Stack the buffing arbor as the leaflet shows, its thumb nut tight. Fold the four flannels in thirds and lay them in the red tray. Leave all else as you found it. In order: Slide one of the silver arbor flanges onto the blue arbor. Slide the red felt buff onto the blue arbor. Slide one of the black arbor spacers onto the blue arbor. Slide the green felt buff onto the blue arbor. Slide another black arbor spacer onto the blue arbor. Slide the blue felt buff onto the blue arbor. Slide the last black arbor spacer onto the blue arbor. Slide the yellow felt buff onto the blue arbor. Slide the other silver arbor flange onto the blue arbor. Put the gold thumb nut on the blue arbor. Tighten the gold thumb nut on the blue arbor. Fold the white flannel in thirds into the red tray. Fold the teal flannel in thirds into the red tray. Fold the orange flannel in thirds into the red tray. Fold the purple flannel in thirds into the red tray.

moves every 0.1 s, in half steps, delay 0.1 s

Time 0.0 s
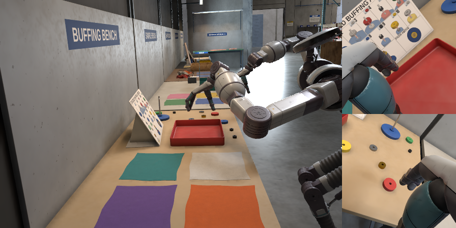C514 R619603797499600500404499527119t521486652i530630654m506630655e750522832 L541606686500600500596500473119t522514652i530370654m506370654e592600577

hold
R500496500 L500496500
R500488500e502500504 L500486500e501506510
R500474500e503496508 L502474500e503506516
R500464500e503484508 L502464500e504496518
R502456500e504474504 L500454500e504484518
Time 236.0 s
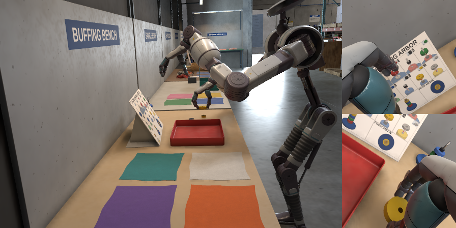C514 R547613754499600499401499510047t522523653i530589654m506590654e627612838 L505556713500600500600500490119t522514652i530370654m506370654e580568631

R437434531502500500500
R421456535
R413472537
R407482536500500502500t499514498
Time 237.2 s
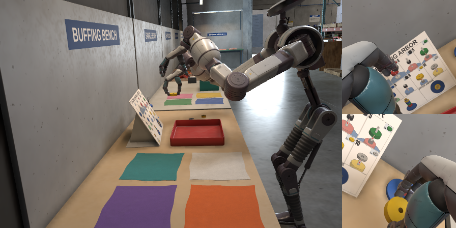C514 R495595776500600500400500510047t520523653i530589654m506590654e604590835 L504556713500600500600500490119t522514652i530370654m506370654e580567631

R406492538
R406496538500500504500t502514498m501495499
R406500538
R406502540
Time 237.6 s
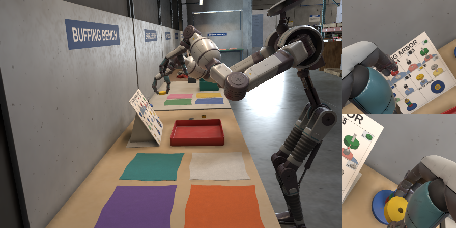C514 R476593784499600500400499509047t521523653i530589654m506590654e596582830 L504556713500600500600500490119t522514652i530370654m506370654e580568631

R408504542
R419512537
R433518530
R456520520
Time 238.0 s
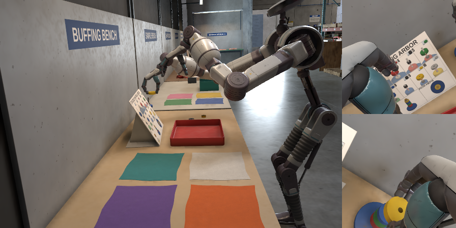C514 R458594792499600500400499509047t521523653i530589654m506590654e589573824 L504556713500600500600500490119t522514652i530370654m506370654e580567631

R477520510
R492520503
R498516502
hold
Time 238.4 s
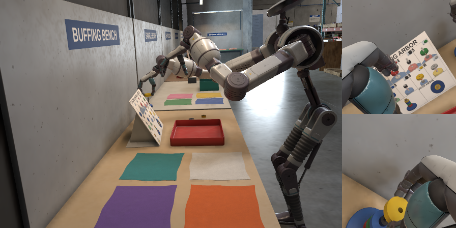C514 R453597794498600500400498509047t521523653i530589654m506590654e588572822 L504556713500600500599500490119t522514652i530370654m506370654e580568631

hold
hold
hold
R500502498502500502500
R500502498504500502500
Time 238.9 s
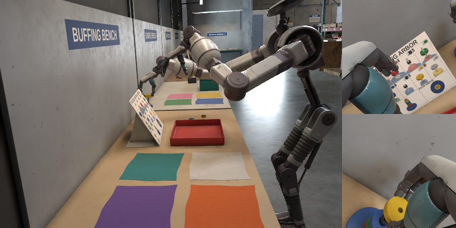C514 R453598794497600500401497510047t521523653i530589654m506590654e588573822 L504556713500600500599500490119t522514652i530370654m506370654e580567631

R502504498
R500502498
R500504500
R500504500
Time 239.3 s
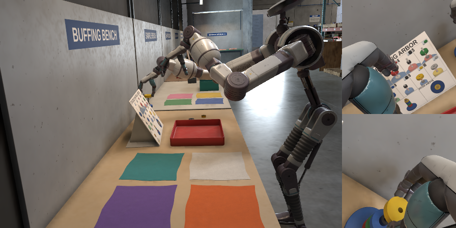C514 R453599794496600502401496510047t521523653i530589654m506590654e589574822 L504556713500600500599500490119t522514652i530370654m506370654e580568631

R500504500
R500504500
R500504500
R500508500
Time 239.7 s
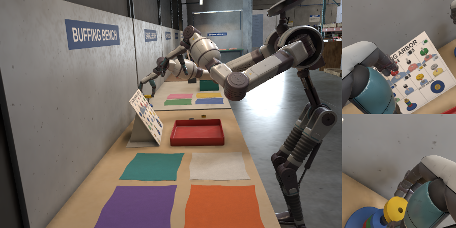C514 R453600794496600502401496510047t521523653i530589654m506590654e589574822 L504556713500600500599500490119t522514652i530370654m506370654e580567631

R500510500
R500510500
R500510500
R500512500
